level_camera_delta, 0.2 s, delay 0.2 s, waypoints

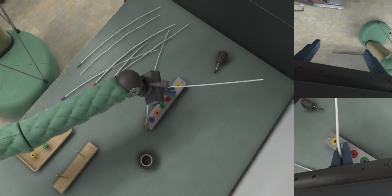R 106 1087 346, 71 70 11, 15 0 -99, 3. L -224 814 1036, 0 100 0, -71 0 -71, 110. Camera 1135, 2 96 28, 100 -2 0

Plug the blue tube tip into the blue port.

R501512500499500501497 L501500500
